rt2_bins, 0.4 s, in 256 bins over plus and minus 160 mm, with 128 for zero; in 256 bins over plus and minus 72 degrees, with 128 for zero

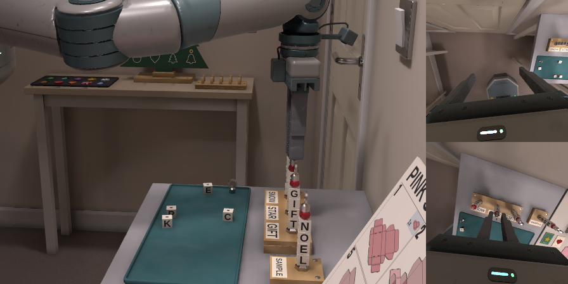R 715 -451 146, 0 0 -100, -4 -100 0, 24. L 691 -3 314, 0 0 -100, 0 -100 0, 128. Camera 485 -1440 468, 8 95 -29, 100 -9 0

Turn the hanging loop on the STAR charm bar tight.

0 128 128 128 127 128 128 255 128 128 128 128 128 128 0
